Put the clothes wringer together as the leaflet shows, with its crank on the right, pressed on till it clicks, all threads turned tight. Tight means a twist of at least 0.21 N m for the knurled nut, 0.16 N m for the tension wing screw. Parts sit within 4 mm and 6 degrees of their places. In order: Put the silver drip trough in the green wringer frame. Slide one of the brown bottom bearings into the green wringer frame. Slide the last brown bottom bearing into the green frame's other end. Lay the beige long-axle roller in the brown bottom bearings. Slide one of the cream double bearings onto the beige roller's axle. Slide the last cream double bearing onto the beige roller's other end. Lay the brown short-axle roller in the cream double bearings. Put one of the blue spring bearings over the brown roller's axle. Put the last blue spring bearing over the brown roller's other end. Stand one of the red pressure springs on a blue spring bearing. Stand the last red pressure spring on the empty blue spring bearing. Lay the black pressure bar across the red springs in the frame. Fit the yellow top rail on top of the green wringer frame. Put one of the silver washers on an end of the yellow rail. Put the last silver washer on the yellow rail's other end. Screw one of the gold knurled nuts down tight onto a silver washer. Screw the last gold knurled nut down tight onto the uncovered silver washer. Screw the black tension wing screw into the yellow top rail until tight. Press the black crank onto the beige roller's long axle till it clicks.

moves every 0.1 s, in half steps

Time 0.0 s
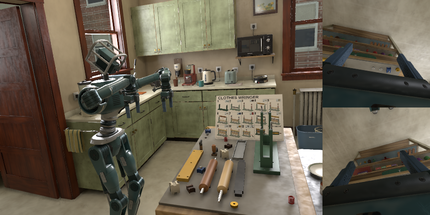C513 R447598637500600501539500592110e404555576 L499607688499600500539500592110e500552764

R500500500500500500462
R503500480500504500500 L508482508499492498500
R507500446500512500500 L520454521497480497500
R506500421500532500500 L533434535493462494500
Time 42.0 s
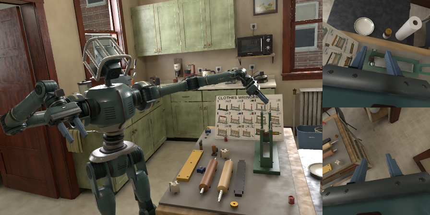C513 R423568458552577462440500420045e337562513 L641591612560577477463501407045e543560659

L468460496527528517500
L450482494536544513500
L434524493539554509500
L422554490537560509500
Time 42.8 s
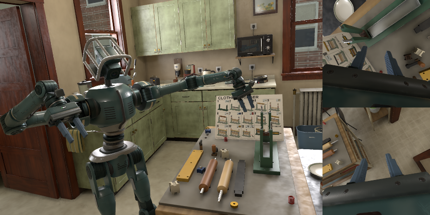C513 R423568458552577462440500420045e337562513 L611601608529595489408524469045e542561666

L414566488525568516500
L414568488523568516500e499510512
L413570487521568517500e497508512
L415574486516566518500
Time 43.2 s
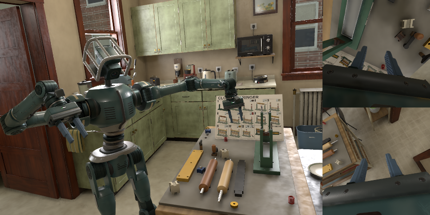C513 R423568458552577462440500420045e337562512 L592615605513599495404514523045e542564669

L423584488512560517500
L432590490509548514500
L444592493505534512500
L460580495503520507500
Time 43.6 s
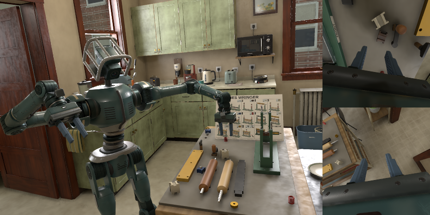C513 R423568458552577462440500420045e337562512 L577634603501600500418501557045e542569669

L476558496499510504500
L488534497500504502500
L496514499500502500500
hold
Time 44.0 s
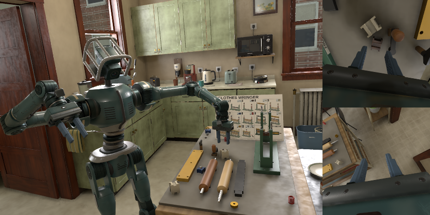C513 R423568458552577462440500420045e337562512 L574643603500600500421500561045e542571669

hold
hold
L500518500
L500538502
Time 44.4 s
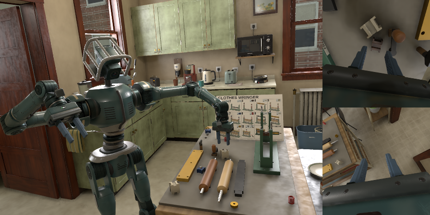C513 R423568458552577462440500420045e337562512 L574646603500600500421500561045e542571668

L500548502
L500548500
L498542500
L500532500
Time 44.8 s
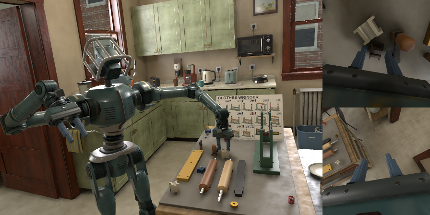C513 R423568458552577462440500420045e337562512 L574655603500600500421500561045e543574666

L500520500
L500514500
hold
hold
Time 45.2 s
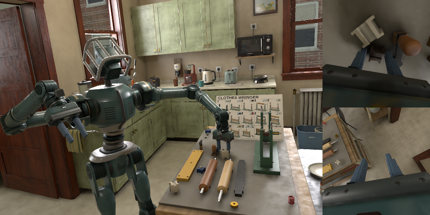C513 R423568458552577462440500420045e337562512 L574658603500600500421500561045e543575666

hold
L500500500500500500497
L500500500500500500496
hold
L500500500500500500497
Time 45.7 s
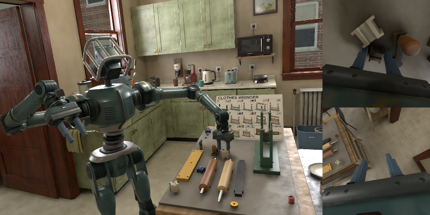C513 R423568458552577462440500420045e337562512 L574658603500600500421500561041e543575666

hold
L500500500500500500497
hold
L500500500500500500497
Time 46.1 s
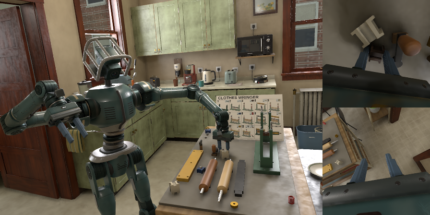C513 R423568458552577462440500420045e337562512 L574658603500600500421500561035e543575666

hold
L500500500500500500497
hold
L500500500500500500497
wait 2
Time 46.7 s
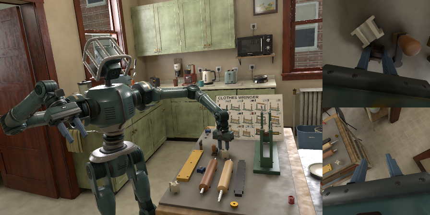C513 R423568458552577462440500420045e337562512 L574658603500600500421500561029e543575666

L500492500500500500496
L500478500500500500508e499486506
L500450500500502500500
L498416500500506500500
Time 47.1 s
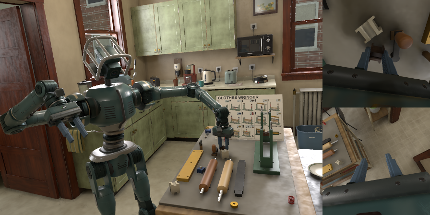C513 R423568458552577462440500420045e337561513 L574652603500600500421500562029e542573667

L500390500500512500500
L500374500500516500500
L500376500502520500500
L498390500501528502500
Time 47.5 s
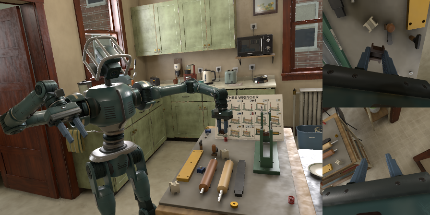C513 R423568458552577462440500420045e337561513 L574626603500600500429500570029e541567671

L500424500501542502500
L500468500500558500500e498484500
L500494500500558500500e498490501
L500500500500542500500
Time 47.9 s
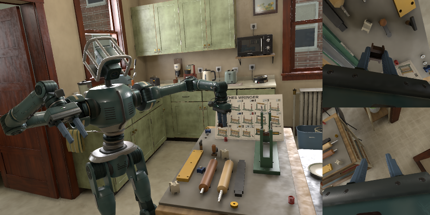C513 R423568458552577462440500420045e337562512 L574616603500600500464500593029e541564671

L500500498500524500500
L500502500500510500500
hold
hold
hold
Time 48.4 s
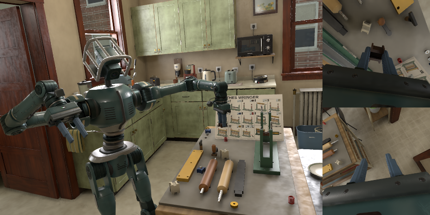C513 R423568458552577462440500420045e337562512 L574617603500600500471500596029e541564671

B503502495
B512507482
B523512464
B533517449
